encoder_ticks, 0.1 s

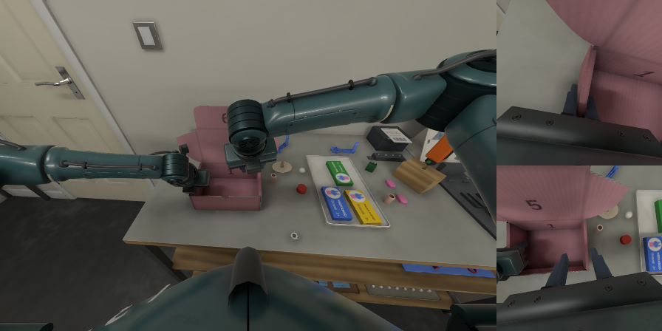R joints 105 16 -100 110 74 -86 87, 449 -13 167, 47 -7 -88, 12 -98 14, 40. L joints 90 44 -113 112 49 -61 83, 502 172 29, 50 -1 -87, -2 -100 0, 9. Torso joints 332. Base. Head 0 43. Camera 112 0 485, 73 0 -68, 0 -100 0
3242,2226,906,3302,2889,1073,3034,40,3071,2549,766,3327,2606,1351,2988,9,332,0,0,2048,2048,2538

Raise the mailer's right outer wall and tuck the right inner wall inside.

3269,2246,934,3292,2940,1072,2890,41,3065,2545,766,3332,2603,1340,3005,0,332,0,0,2048,2049,2538
